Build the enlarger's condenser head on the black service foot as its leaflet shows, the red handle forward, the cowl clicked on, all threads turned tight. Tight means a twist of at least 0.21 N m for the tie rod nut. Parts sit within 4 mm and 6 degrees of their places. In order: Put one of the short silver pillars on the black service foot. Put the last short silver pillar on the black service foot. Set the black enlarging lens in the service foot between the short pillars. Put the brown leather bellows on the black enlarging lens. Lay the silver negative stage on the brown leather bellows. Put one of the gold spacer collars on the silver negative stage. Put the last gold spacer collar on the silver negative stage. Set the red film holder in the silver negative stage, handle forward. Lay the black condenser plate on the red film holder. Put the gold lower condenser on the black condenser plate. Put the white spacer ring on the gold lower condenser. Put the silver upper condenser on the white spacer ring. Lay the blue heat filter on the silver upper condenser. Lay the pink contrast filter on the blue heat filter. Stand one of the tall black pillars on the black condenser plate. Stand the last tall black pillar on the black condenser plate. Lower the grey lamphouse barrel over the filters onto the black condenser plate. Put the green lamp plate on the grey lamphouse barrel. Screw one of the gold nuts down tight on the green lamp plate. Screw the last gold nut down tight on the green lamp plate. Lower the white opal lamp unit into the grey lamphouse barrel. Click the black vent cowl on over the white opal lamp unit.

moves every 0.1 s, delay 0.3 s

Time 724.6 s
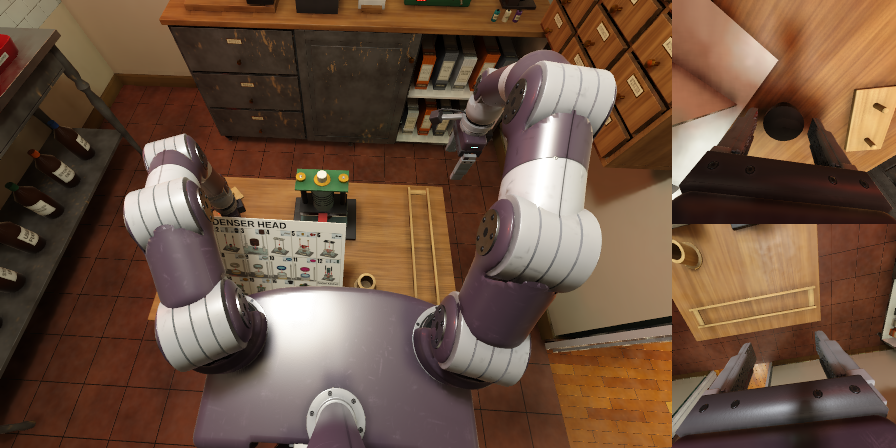C562 R576655378500600500504500600083e563558321 L415725365501600500457500590071e426604337 E503563

L500499499500500500460
L500499499500500500460
L500499499500500500490
L500492499500500501490
L500481499500500501490
L500468499500500500500
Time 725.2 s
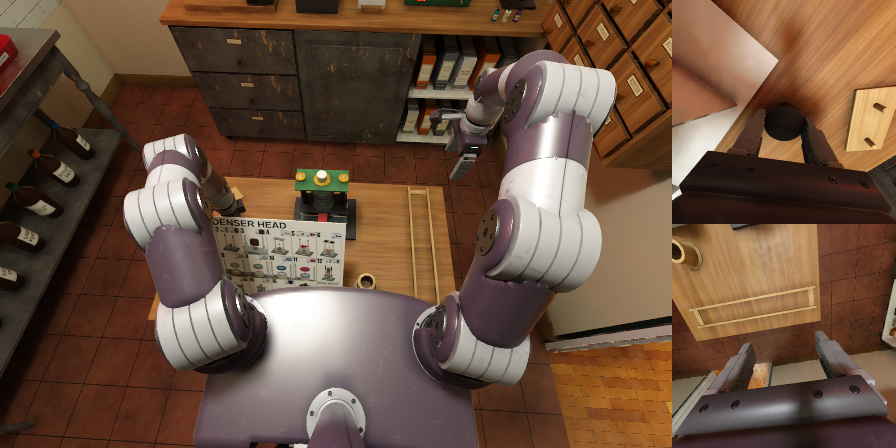C562 R576655378500600500504500600083e563558321 L415725365501600500457500590050e426604337 E503563

L501458499
L502451499
L503449499
L506450499
L511450500
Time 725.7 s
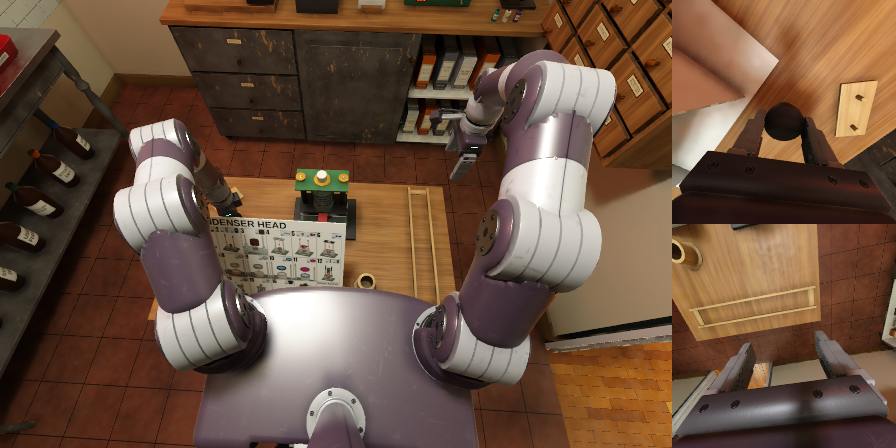C562 R576655378500600500504500600083e563558321 L415709365500600501457499590050e428587334 E503563

L517452501
L523454501
L529458502
L534461503
L539466503
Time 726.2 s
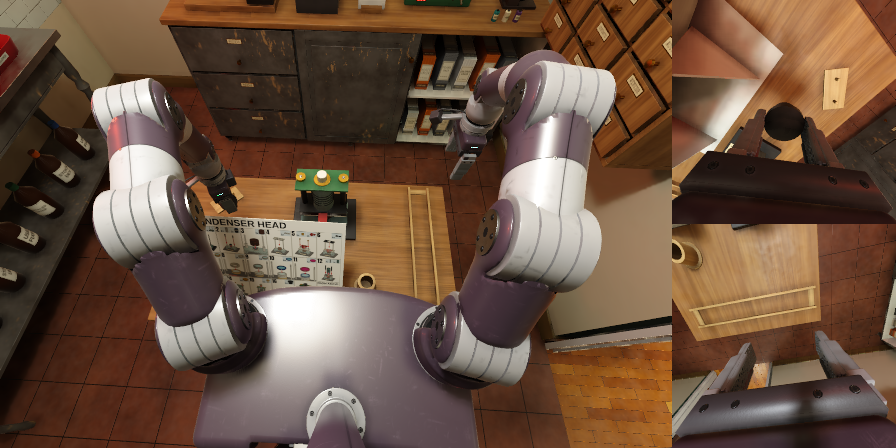C562 R576655378500600500504500600083e563558322 L420685366499600501457499590050e433569329 E503563

L543471504
L545475505
L546478505
L547480505
L548481505
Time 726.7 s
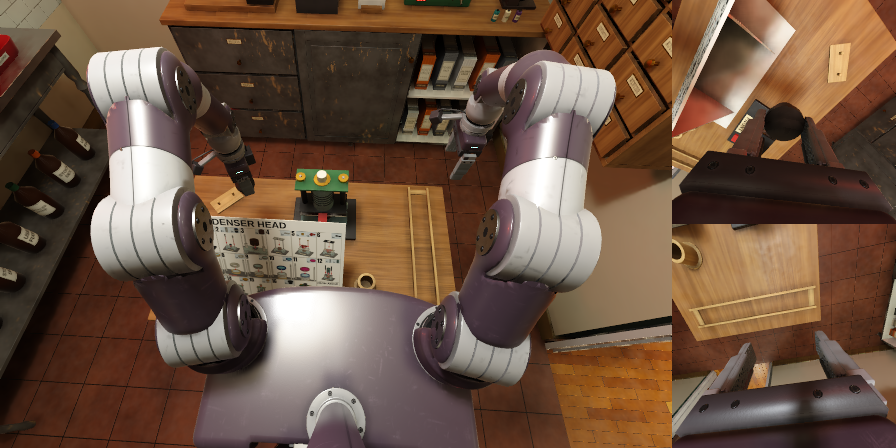C562 R576655378500600500504500600083e563558322 L439665368499600501457499590050e446554323 E503563

L548481505
L548482504
L548485505
L548489505
L541496504
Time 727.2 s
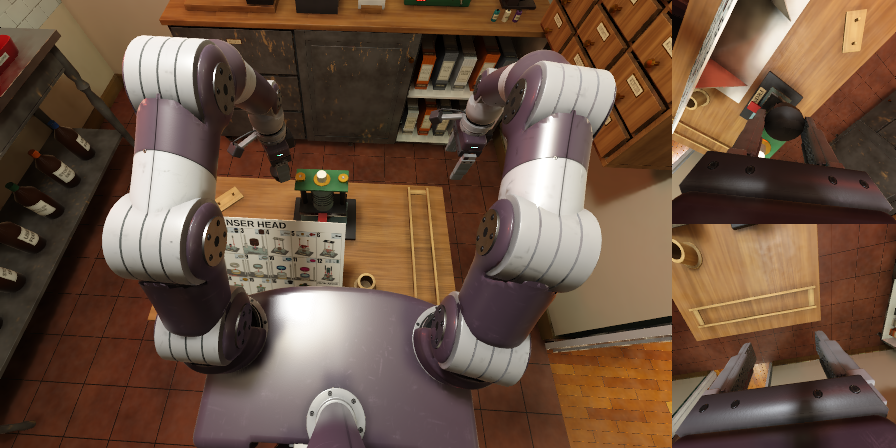C562 R575655378500600500504500600083e562558322 L467653372499600500457499590050e462550319 E503563

L528505502500501499500
L516507501
L506504500
hold
hold
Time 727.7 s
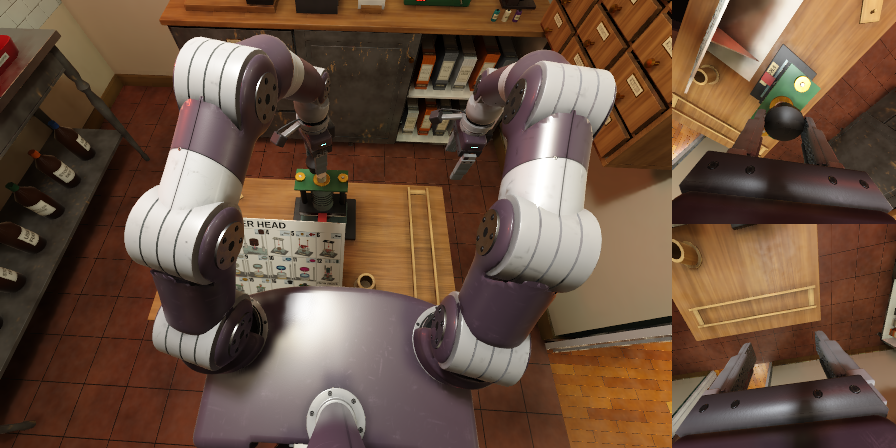C562 R575655378500600500504500600083e562558322 L486651375499600500457500591050e470552321 E503563

hold
hold
L500504500
L500508501500500499500
L500508500
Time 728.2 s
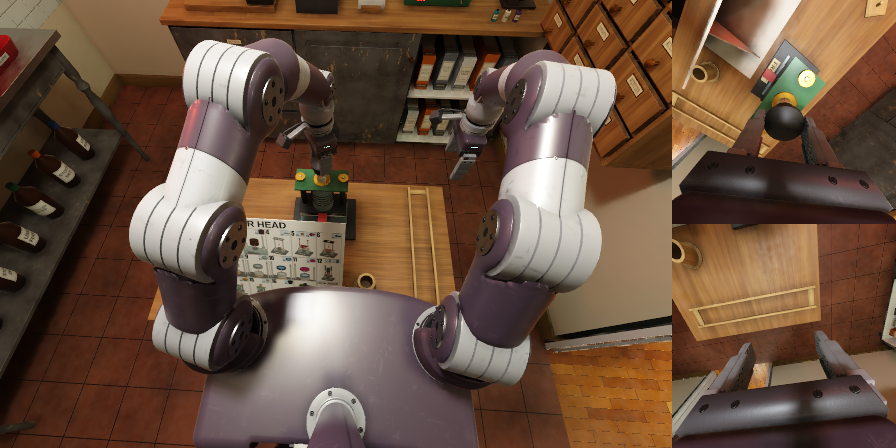C562 R575655378500600500504500600083e562558322 L488652375500600500458500591050e471553321 E503563

L500506499
L500505499
L499505499
L499506499
L499506499
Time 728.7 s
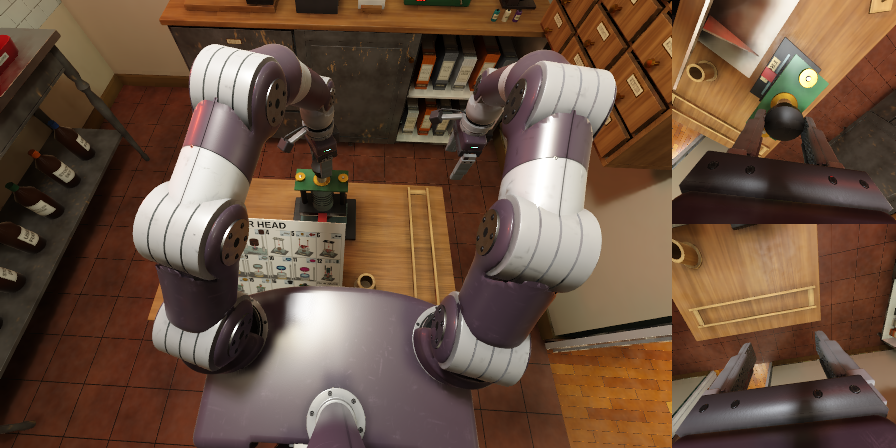C562 R575655378500600500504500600083e562558321 L489656375501600500458500591050e471555323 E503563

hold
hold
hold
hold
hold
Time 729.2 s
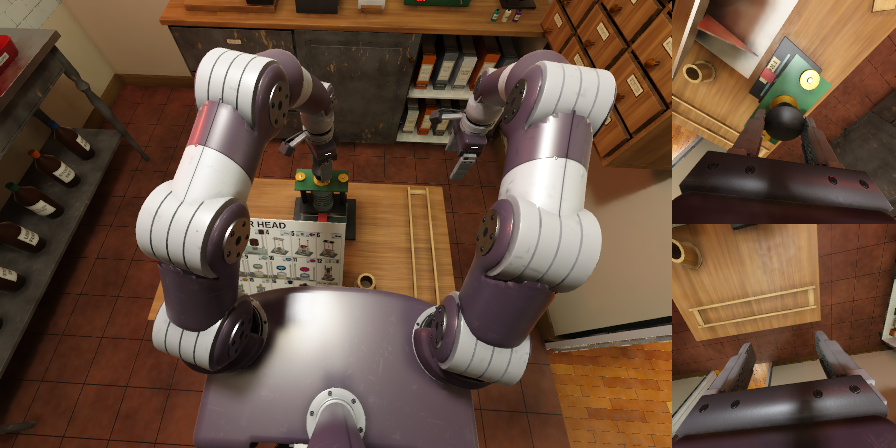C562 R575655378500600500504500600083e562558321 L489659376501600500458500591050e472557324 E503563

L499499498
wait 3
L499505499
L499510499
L499509499
L499505499
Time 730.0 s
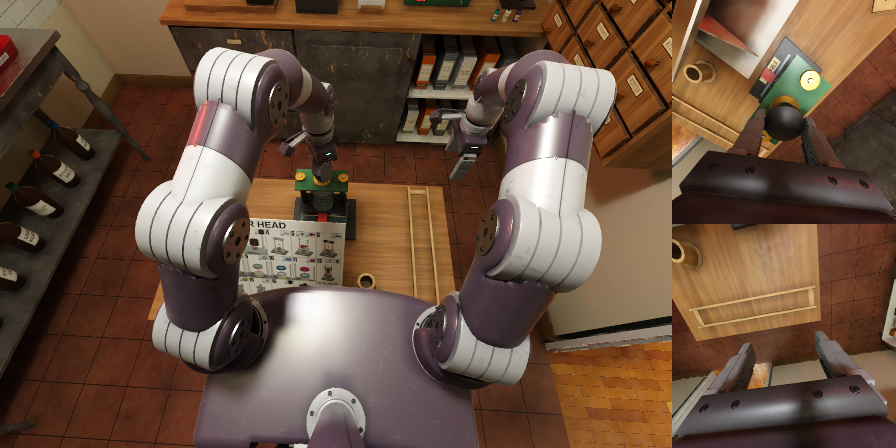C562 R575655378500600500504500600083e562558321 L489659375501600500458500591050e472556324 E503563

L499504499
L499505499
L499508499
L499510499
hold
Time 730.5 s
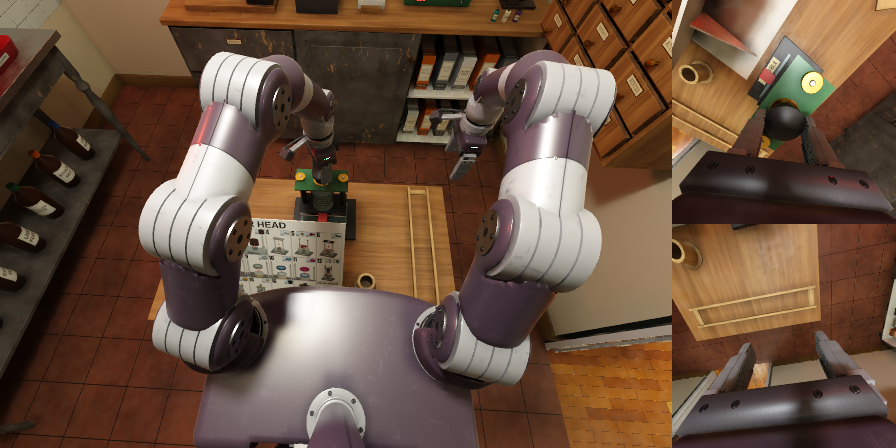C562 R575655378500600500504500600083e562558322 L488663376501600501458500591050e472559326 E503563

hold
L499504499
L499499499
L499494499
L499490498
L499491498
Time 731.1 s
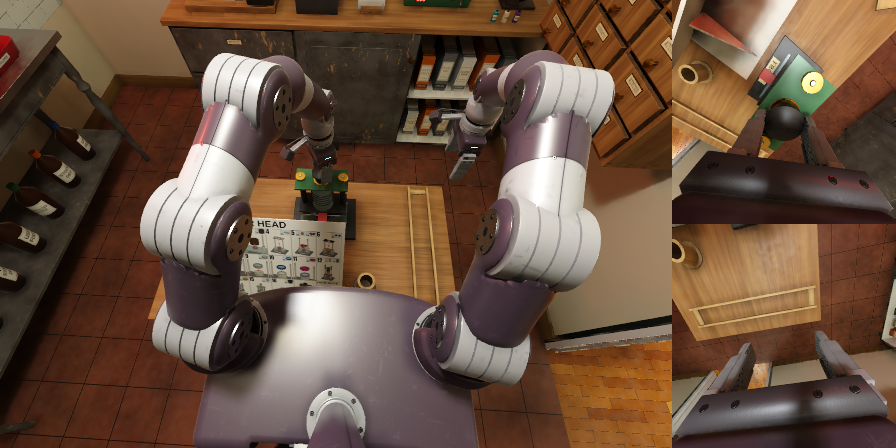C562 R575655378500600500504500600083e562558322 L489663376501600500458500591050e472559326 E503563

hold
hold
hold
hold
hold
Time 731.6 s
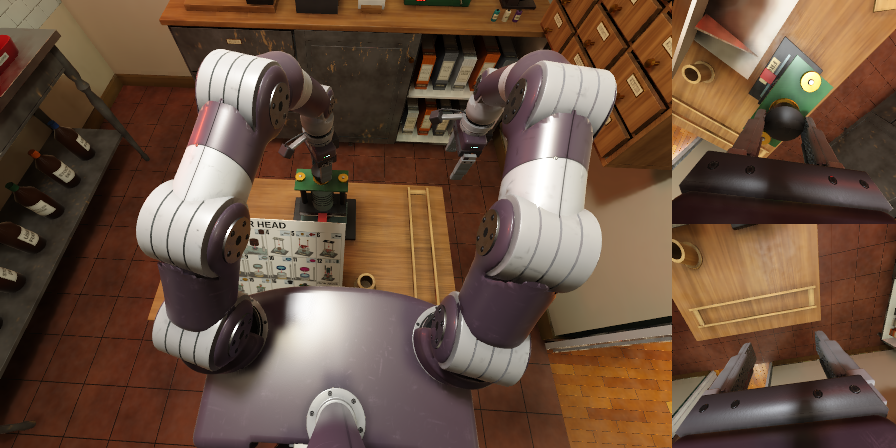C562 R575655378500600500504500600083e562558322 L488660375501600500458500591050e472557325 E503563

hold
L500501498
L500504499
L499505499
L499504499
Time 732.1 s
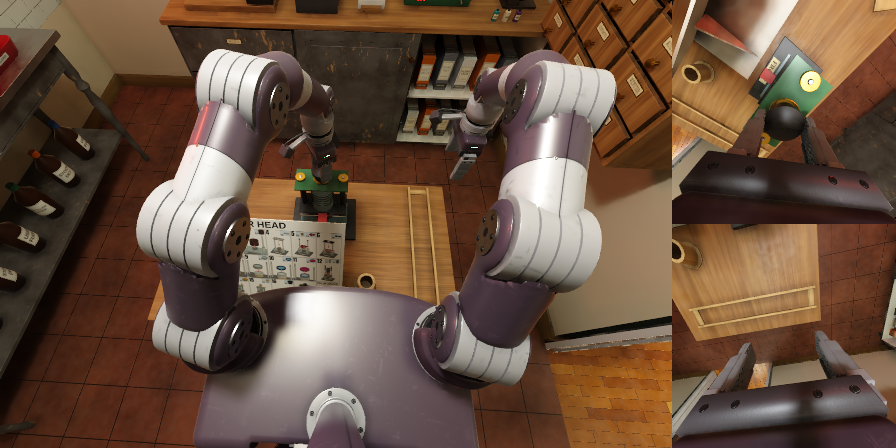C562 R575655378500600500504500600083e562558321 L488661375501600500458500591050e472557325 E503563

L499502499
hold
hold
L499500499500500500512
hold
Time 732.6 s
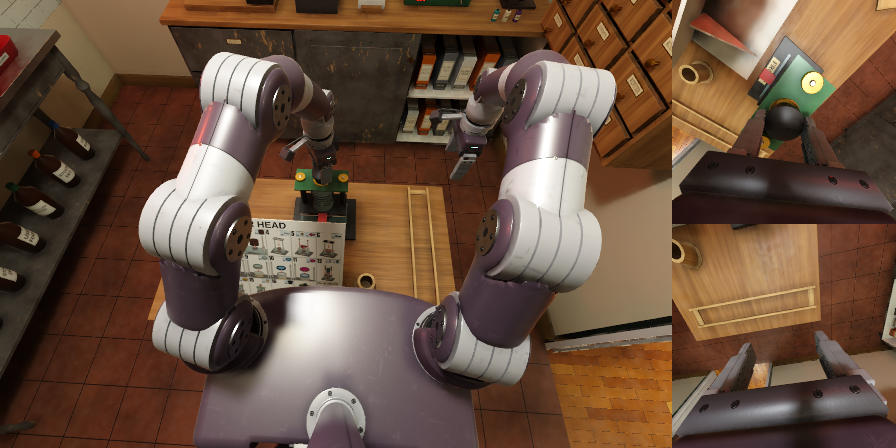C562 R575655378500600500504500600083e562558321 L488663375501600500458500591050e472559325 E503563

hold
hold
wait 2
L496487497
L491475494
L478473488
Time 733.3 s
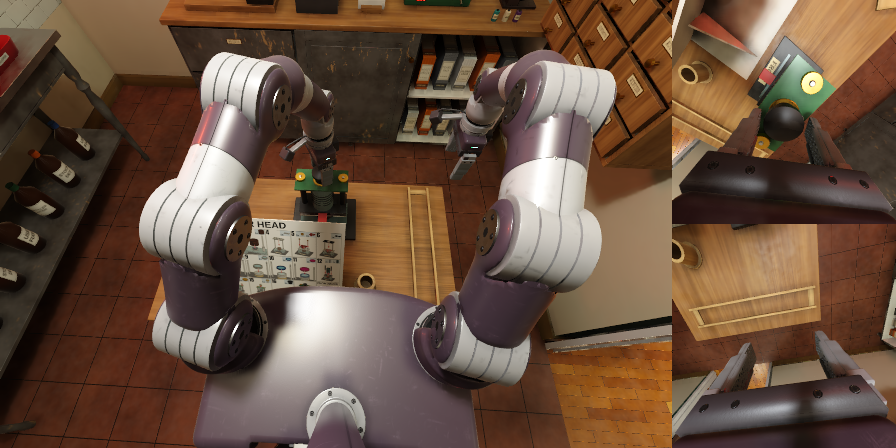C562 R575655378500600500504500600083e562558321 L488663375501600500458500591062e472559325 E503563

L466476483
L458484480
L455492479
L454498478
L454501478
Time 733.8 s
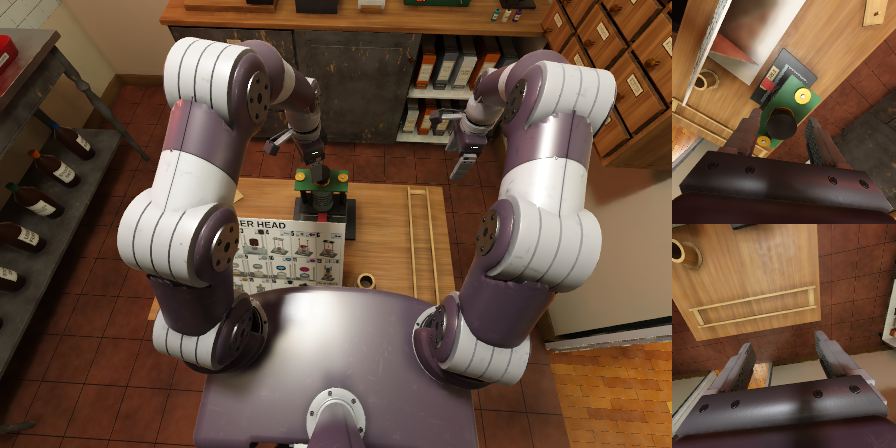C562 R575655378500600500504500600083e562558321 L480653371501600501458500591062e466550319 E503563

L453503478
L453504477
L454504477
L454504477
L455505478
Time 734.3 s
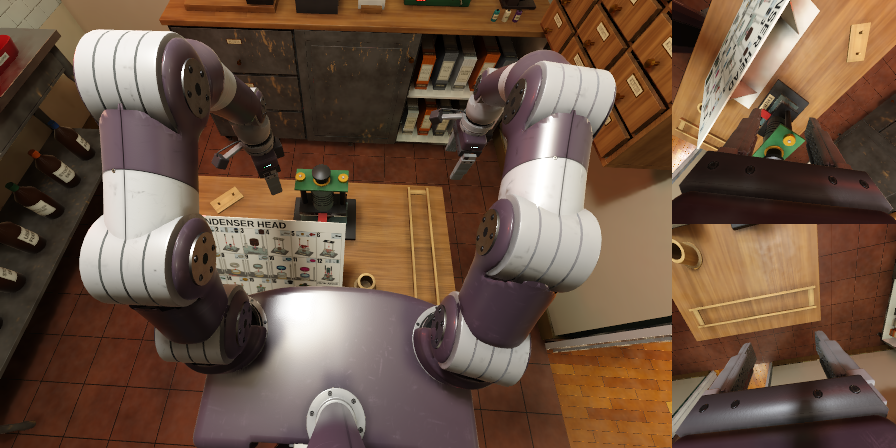C562 R576655378500600500504500600083e563558322 L453652359502600501458500591062e452543310 E503563

L458504480
L466503483499500502500
L475502487
L487501493
L496500497
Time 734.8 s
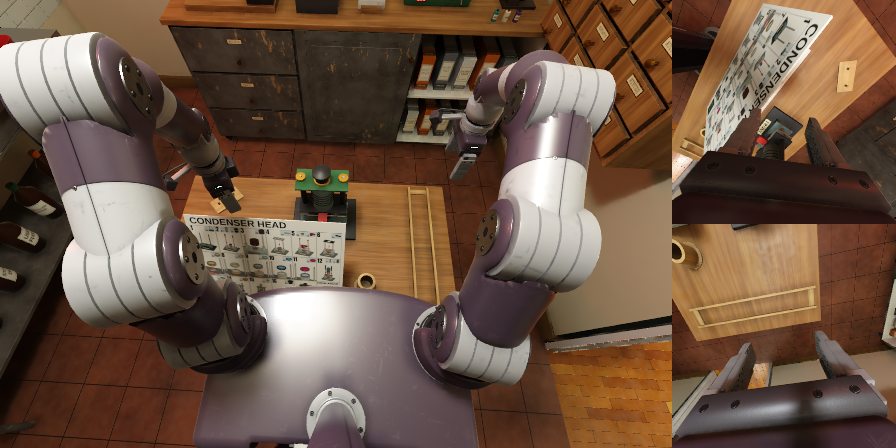C562 R576655378500600500504500600083e563558322 L431654348502600501458500591062e443542306 E503563

hold
hold
hold
hold
hold
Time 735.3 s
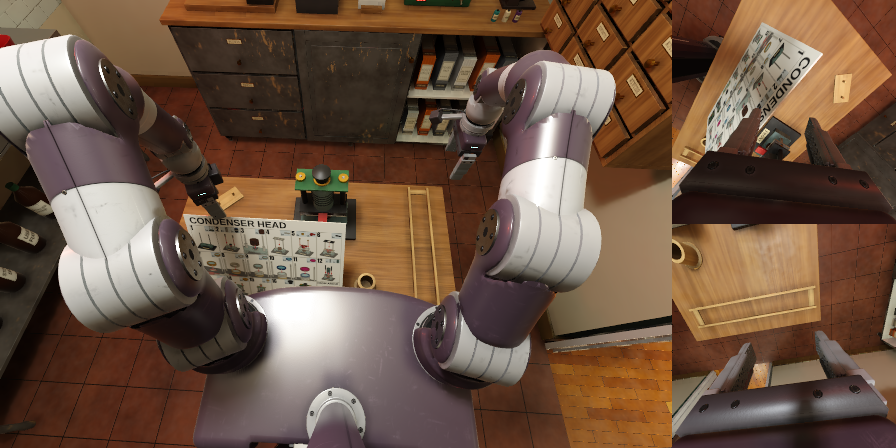C562 R576655378500600500504500600083e563558322 L425655345500600500458500591062e440542305 E503563

hold
hold
hold
hold
hold
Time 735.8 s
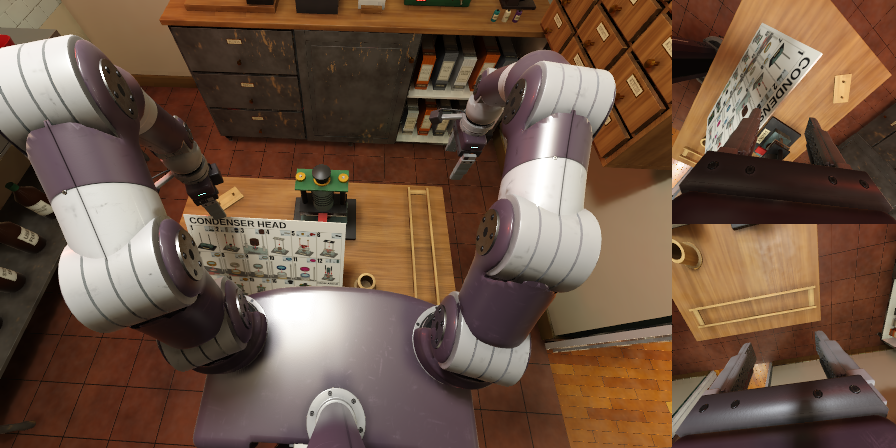C562 R576655378500600500504500600083e563558322 L425655345500600500458500591062e440542305 E503563

hold
hold
hold
hold
hold
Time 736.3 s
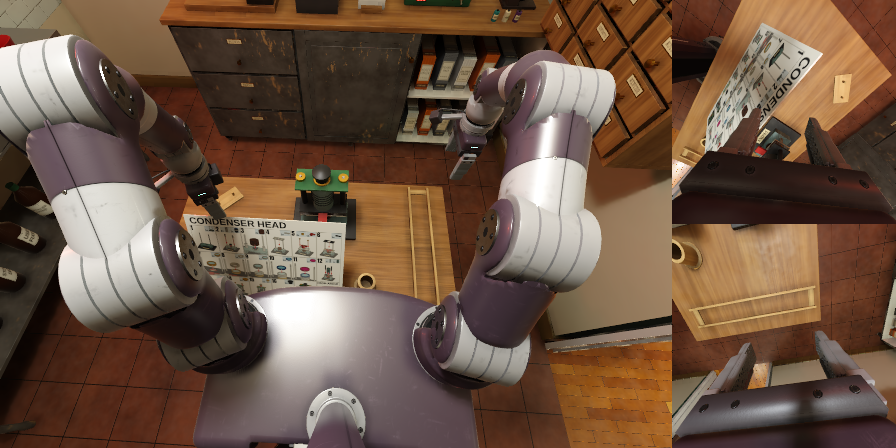C562 R576655378500600500504500600083e563558322 L425655345500600500458500591062e440542305 E503563

done
